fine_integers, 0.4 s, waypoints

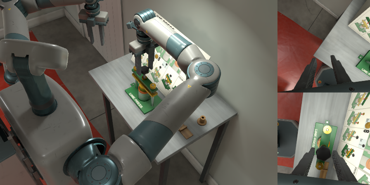R 541 151 197, 0 0 -100, 100 -5 0, 54. L 492 458 188, 0 0 -100, 61 -79 0, 43. Base. Camera -43 -534 1078, 41 51 -76, 77 -63 -1
54119,15126,19731,22766,21621,-23,5370,49167,45812,18793,29708,10187,29,4254,0,0,0

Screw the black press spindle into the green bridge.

54091,15088,19699,8784,30139,-48,5370,49185,45810,18785,29708,10187,29,4254,3,16,5
